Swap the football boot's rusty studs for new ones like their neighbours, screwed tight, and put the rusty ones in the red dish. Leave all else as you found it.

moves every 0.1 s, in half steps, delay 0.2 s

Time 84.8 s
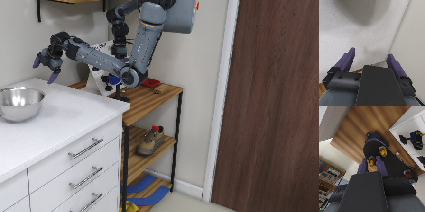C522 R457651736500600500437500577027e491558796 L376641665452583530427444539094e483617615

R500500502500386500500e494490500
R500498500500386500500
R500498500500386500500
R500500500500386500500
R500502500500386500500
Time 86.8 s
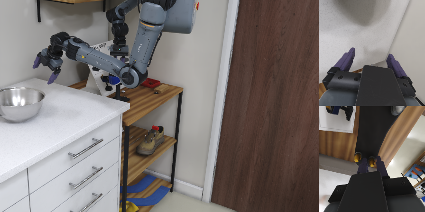C522 R457650736500600500600500509016e487553796 L376641665452583530427444539094e483617615

hold
R500500500500510500500
R500500500500550500500
R500500500500592500500
R500500500500610500500
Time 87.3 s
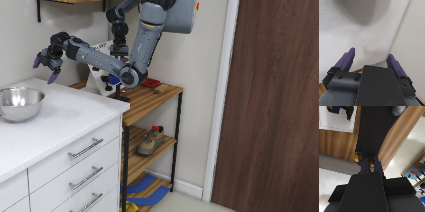C522 R457650736500600500600500492015e487553796 L376641665452583530427444539094e483617615

R500500500500612500500e502502500
R500500500500614500500
R500500500502614500500
R500500500502614500500
R500502500500614500500
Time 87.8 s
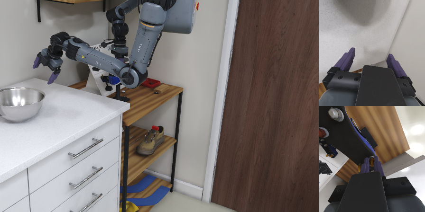C522 R457650736500600500541500409015e488555796 L376641665452583530427444539094e483617615

R500502502500614500500e502500500
R500502502500614500500
R500502502502614500500
R500500502502614500500
R500500502500614500500
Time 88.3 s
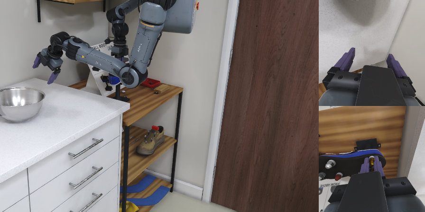C522 R457650736500600500438500421015e489556796 L376641665452583530427444539094e483617615

R500500502500614500500
R500502502500614498500e498502498
R500502502500614498500
R500502502500614500500
R500502502500614500500
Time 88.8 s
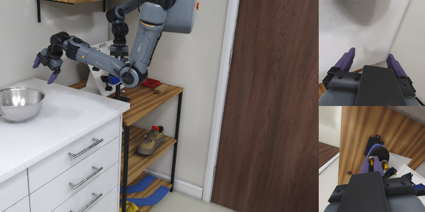C522 R457650735500600500402500518015e490557796 L376641665452583530427444539094e483617615

R500502502500614498500
R500500502500614498500e500502500
R500500502500614500500
R502502502500614500500
R502502502500614500500
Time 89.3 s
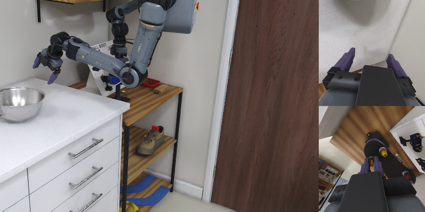C522 R457650736500600500471500596015e491559796 L376641665452583530427444539094e483617615

R502502502500606500500e500498500
R502502500500566498500
R500500500500524498500
R500500500500504500500
hold
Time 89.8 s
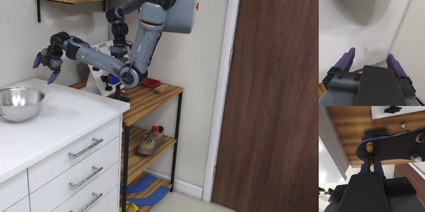C522 R457650736500600500542500591015e491559796 L376641665452583530427444539094e483617615

R502500500500498500512
hold
hold
hold
hold
hold
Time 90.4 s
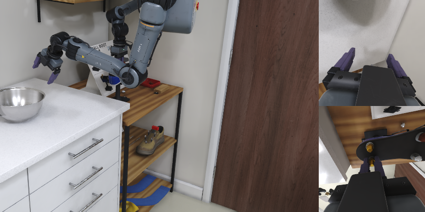C522 R458651736500600500542500591027e491559796 L376641665452583530427444539094e483617615

R498500500500492500500
R498500500500452500500
R500500500500410500500
R500500500500390500500
R500500500500386500500
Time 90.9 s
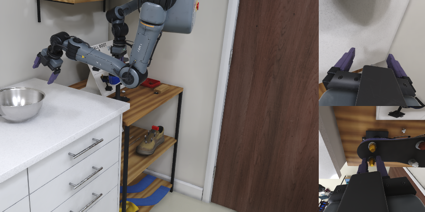C522 R457651736500600500507500600027e491559796 L376641665452583530427444539094e483617615

R500500500500386500500
R500500500500386500500e494492500
R500500500500386500500
R500500500500386500500
R500500500500386500500
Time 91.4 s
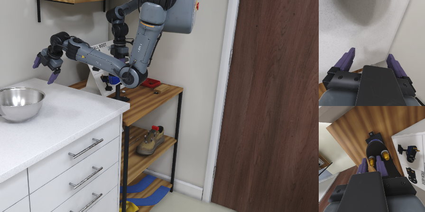C522 R457650736500600500415500553027e490558796 L376641665452583530427444539094e483617615

R500500500500386500500e494492500
R500500500500386500500
R500500500500386500500
R500500500500386500500
R500500500500386500500
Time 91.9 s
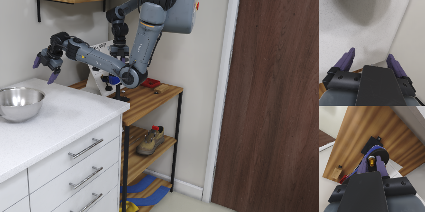C522 R457651736500600500414500449027e489557796 L376641665452583530427444539094e483617615

R500500500500386500500e496490502
R500500500500386500500
R500498500500386500500
R500500500500386500500
R500500500500386500500
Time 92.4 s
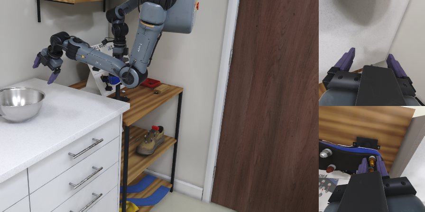C522 R457650736500600500505500400027e488555796 L376641665452583530427444539094e483617615

R500500500500386500500e496490502
R500500500498386500500
R500500500498386498500
R500500502500386500500
R500500500500394500473
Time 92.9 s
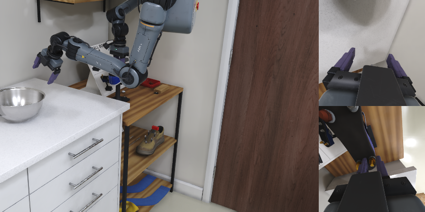C522 R457650736500600500591500459027e488554796 L376641665452583530427444539094e483617615

R502500500500434500500
R500500500500476500500e496494500
hold
hold
hold
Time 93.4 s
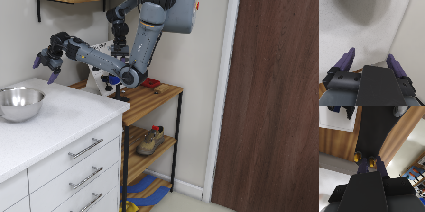C522 R457650736500600500600500510018e487553796 L376641665452583530427444539094e483617615

R500500500500508500500
R500500500500550500500
R500500500500592500500
R500500500500610500500
R500500500500614500500e500502498
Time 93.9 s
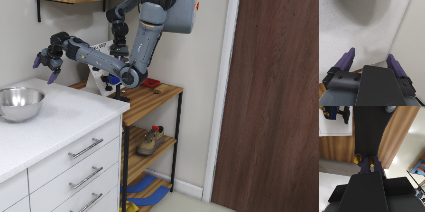C522 R457650736500600500596500473015e488553796 L376641665452583530427444539094e483617615

R500500500500614500500
R500500500502614500500
R500500500502614500500
R498500500500614500500
R498500500500614500500e500500500
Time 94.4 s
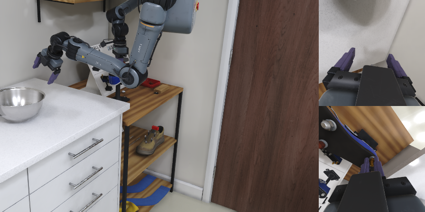C522 R458650736500600500521500402015e489555796 L376641665452583530427444539094e483617615

R498500502502614500500
R498500502500614500500
R500500502500614500500
R500500502502614500500
R500500502502614500500
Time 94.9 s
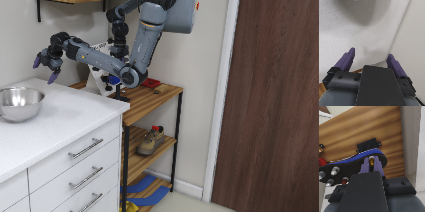C522 R458650735500600500423500436015e490556796 L376641665452583530427444539094e483617615

R500500502500614500500e502502500
R500500502500616500500
R500500502500616498500
R500500502500614498500
R500500502500614500500e500502498
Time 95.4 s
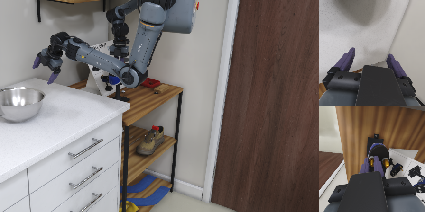C522 R457651735500600500408500539015e490558796 L376641665452583530427444539094e483617615

R502500502500614500500
R502500502500614498500
R502500502500614498500
R502500502500614500500
R502500502500606500500e500500498
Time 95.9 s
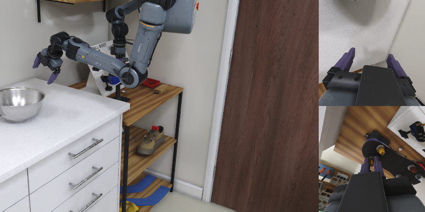C522 R457651736500600500492500600015e491559796 L376641665452583530427444539094e483617615

R502500500500566498500
hold
R502500500500502500500
R502500500500500500500
hold
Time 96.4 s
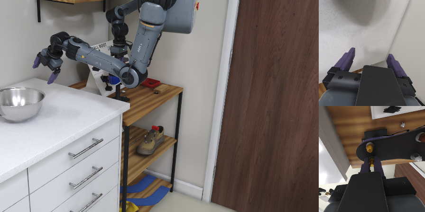C522 R457651736500600500542500591015e491560796 L376641665452583530427444539094e483617615

R502500500500500500512
hold
hold
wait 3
R498500500500492500500
R498500500500452500500
